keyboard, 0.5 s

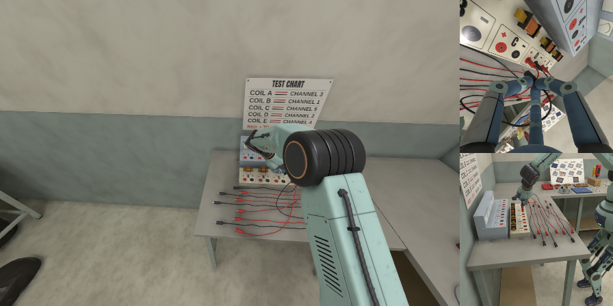R 277 558 518, 67 73 7, 73 -68 8, 4, tips 0 -15 146, 7 2 143, -7 2 143. Base. Camera 691, 0 66 75, 100 0 0

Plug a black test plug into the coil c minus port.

> d4 f37 w3 l1 x4
